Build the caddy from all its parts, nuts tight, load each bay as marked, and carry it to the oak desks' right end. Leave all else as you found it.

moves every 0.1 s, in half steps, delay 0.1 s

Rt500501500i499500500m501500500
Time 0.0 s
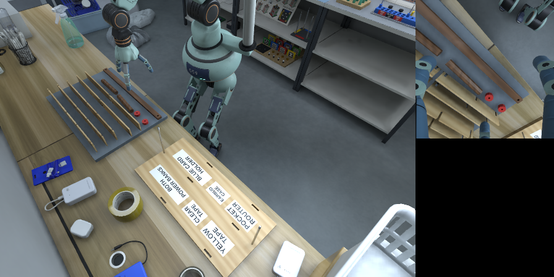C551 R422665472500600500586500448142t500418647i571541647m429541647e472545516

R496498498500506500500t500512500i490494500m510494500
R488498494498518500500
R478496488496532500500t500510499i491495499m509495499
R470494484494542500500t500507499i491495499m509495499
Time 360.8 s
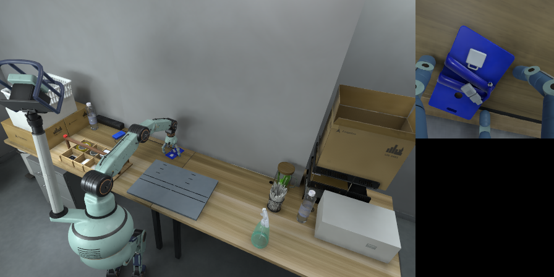C536 R442827648499600501420499560110t500417646i546526646m454527647e405734575

Rt500510500i485491500m516490499
hold
Rt500511500i485492500m516491500
Rt500508500i492495500m508496500
Rt500509500i493496500m506497500
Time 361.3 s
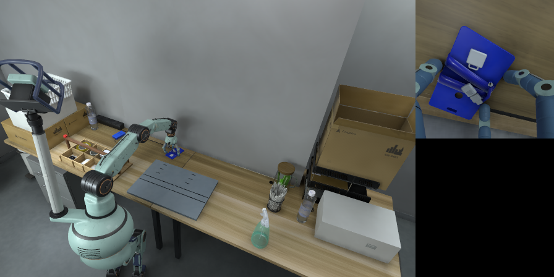C536 R442826648499600501420499560079t500428646i531518647m470518647e405734575

Rt500511500i492495499m507495499
Rt500509501i491493498m508493498
Rt500507503i491491498m508491498
Rt500505504i492489497m508489497
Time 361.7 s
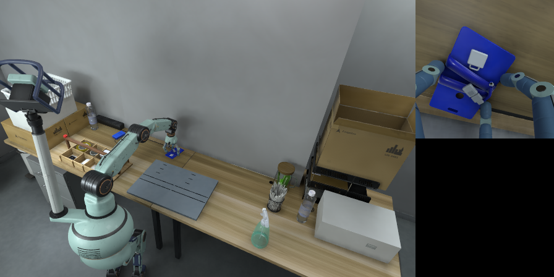C536 R443826648499600501420499560075t500429645i527518647m472518647e405734575

Rt500507505i493488497m508488496
hold
hold
R500486500
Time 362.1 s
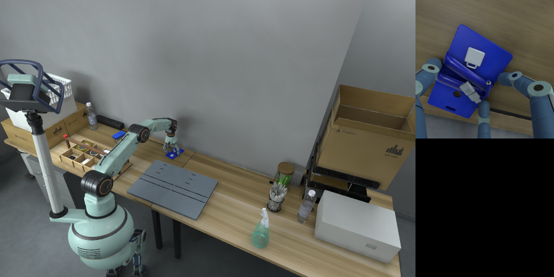C536 R442826648499600501420499560075t500425648i527514647m472514647e405734575

R500468500
R497456497500498500500
R492452494500494500500
R478446486501488498500
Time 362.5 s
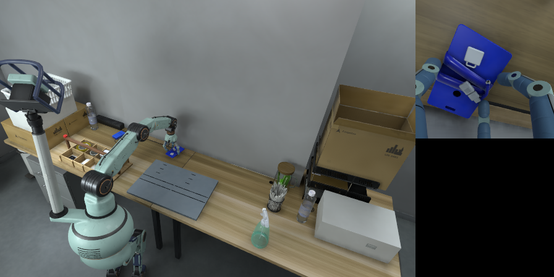C536 R442818648499600501419499558075t500424648i526513647m473514646e404728574

R464440478501482498500
R451434468500476496500
R442428462500472496500
R435422459501468494500
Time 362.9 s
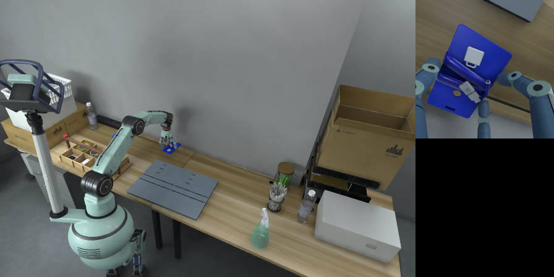C536 R434806643502600502411501546075t500424648i526513647m473514646e396708567

R433422458501468494500
R434424456500468496500
R434424456500468496500
R430428456500466496500
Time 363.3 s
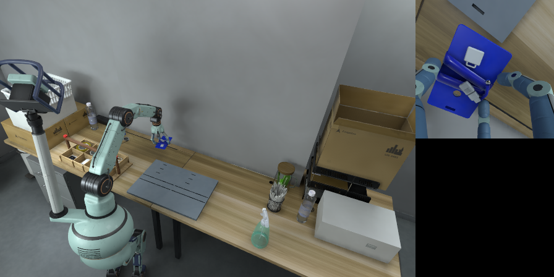C536 R420789633506600504403504524075t500424648i526513647m473514646e385689555

R425436452500466496500
R418450447500470496500
R413462445498472495500
R411478444500472496500
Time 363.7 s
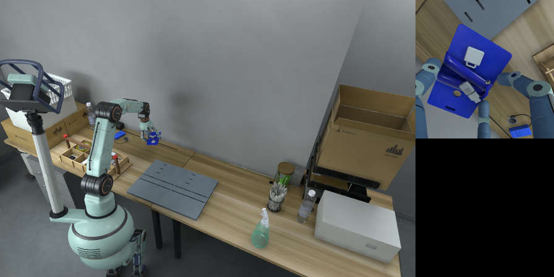C536 R403777623509599506400509500075t500424648i527513647m473514646e375676540

R410490441500474496500
R408498441499476497500
R410500441499474497500
R410500441499472497500
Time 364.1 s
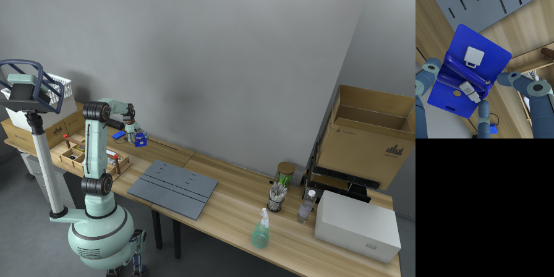C536 R383775610511599509403512481074t500424648i526513647m473514646e368669527

R408500441501472498500
R408500441502472496500
R408500441500470496500
R408500441499470497500
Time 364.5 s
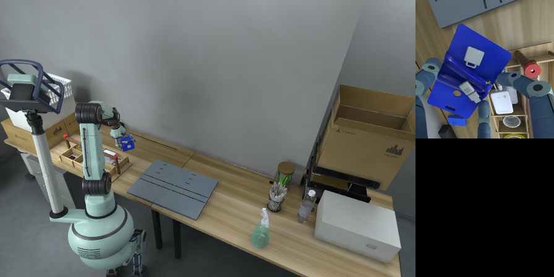C536 R363774597512598512410516460074t500424648i526513647m473514646e366665515

R408500441499470497500
R408500441500470496500
R410502441500470496500
R409512443499468497500
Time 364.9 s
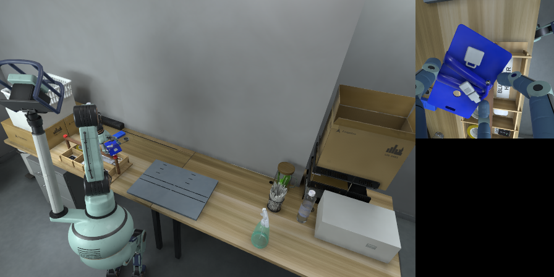C536 R344774584513598516422520441074t500424648i526513647m473514646e367664509

R411526444499466497500
R419544450500466496500
R428562454500464496500
R445568465499468497500
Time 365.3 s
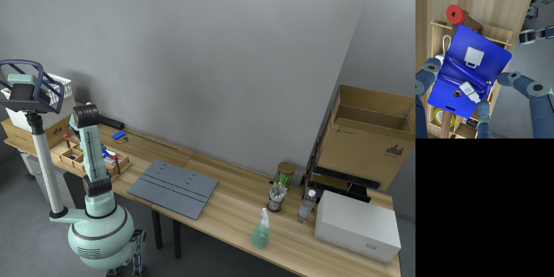C536 R325781572513597520440523423074t500424648i526513647m473514646e364665513

R458568475501474498500
R474558484501480498500
R485544489500486500500
R493524495500492500500
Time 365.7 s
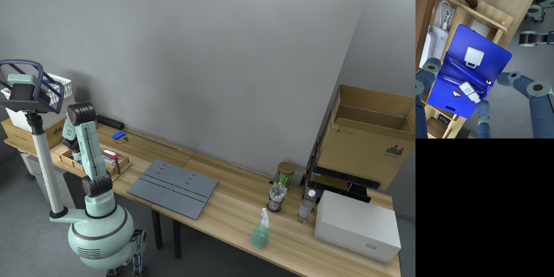C536 R317796567511597522456525414074t500424648i526513647m473514646e356668520

hold
hold
hold
R503510512
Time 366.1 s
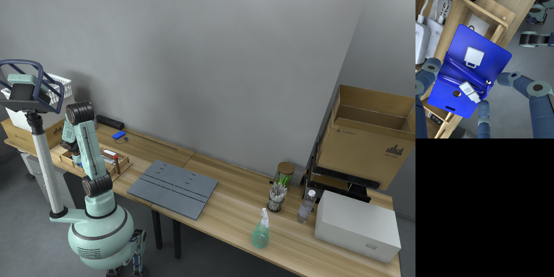C536 R317797567511597522457525413074t500424648i526513647m473514646e355668521

R509522524499502497500
R511528529
R513528530
R514526528
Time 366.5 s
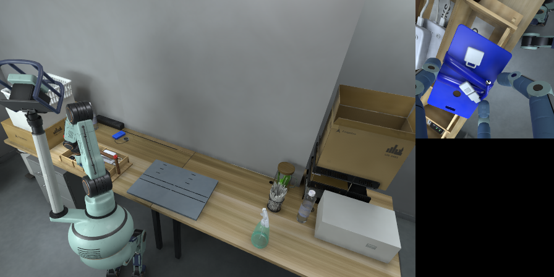C536 R319802572512597521457525413074t500424648i526513647m473514646e351670527

R515526526
R512524523
R508522517
R505514509
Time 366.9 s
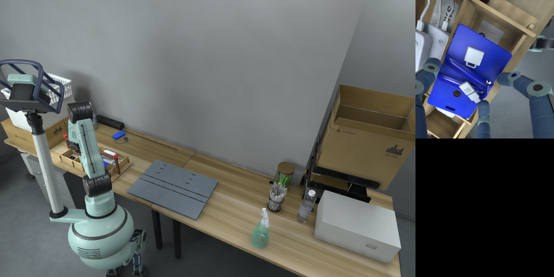C536 R322808577512597521457525413074t500424648i526513647m473514646e349673532

R501504503
hold
hold
Rt500498498i510506500m491505500
Rt500490496i513508500m487508500
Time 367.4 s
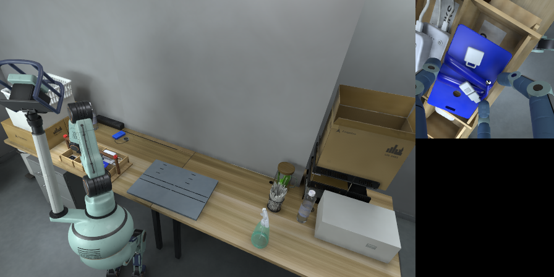C536 R322808577512597522457525413076t500424647i527514647m472514646e349673532

Rt500485494m486508500
Rt500493497i509506499
Rt500504502i501502500m500501500
Rt500511504i498500500m504499500
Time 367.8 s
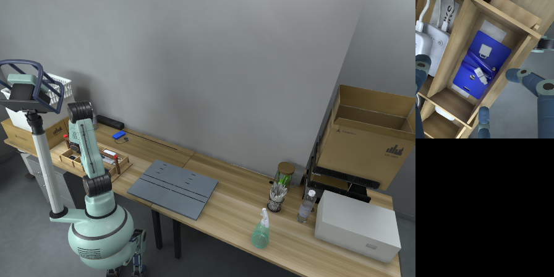C536 R322808577512597522457525413102t500413643i540522647m460522646e349673532

Ri496499500
hold
hold
hold
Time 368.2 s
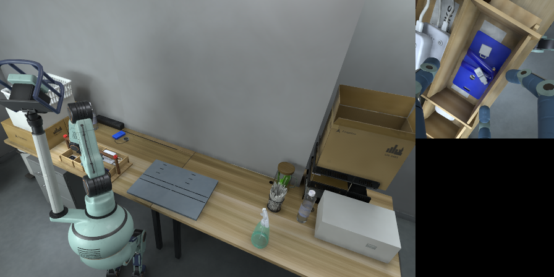C536 R322808577512597522457525413091t500423647i536521647m464520647e349673532

hold
R495486491501498498500
R489470480
R482460466
R480458456
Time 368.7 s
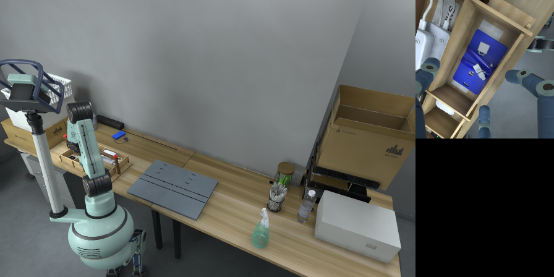C536 R320803573513597523458526413091t500423647i536521647m464520647e351671527

R481462459
R485470469
R492484483
hold
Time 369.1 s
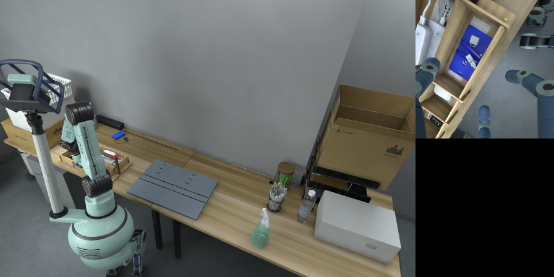C536 R317796567513597523458526413091t500423647i536521647m464520647e354668521

hold
hold
R498496506500512500500t500521500i504502500m496503500
R497492512501524503500t500522500
